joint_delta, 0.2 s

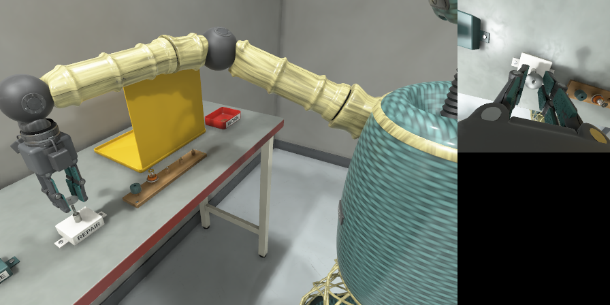R joints 113 9 76 74 115 88 -98, 805 143 102, 0 0 -100, -35 -94 0, 29. Torso joints 443. Base. Camera 334 537 502, 21 -83 -52, -98 -22 -4

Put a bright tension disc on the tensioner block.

R499500500500499499500482 B500500500
